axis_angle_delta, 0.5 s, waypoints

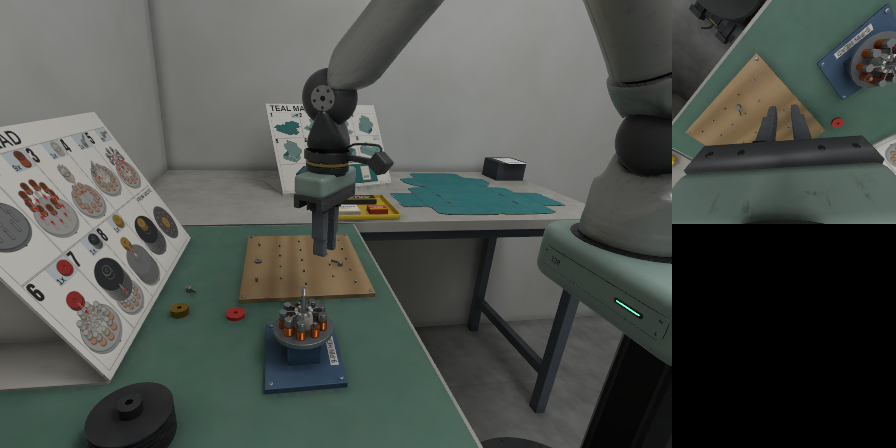R 521 -66 892, 0 0 -100, 58 82 0, 20. Base. Camera 588 476 1133, -14 -93 -35, -99 14 4

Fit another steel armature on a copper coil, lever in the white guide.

position: -4.2 -8.8 -3.6; rotation: 0.02 -0.03 1.00 1.8
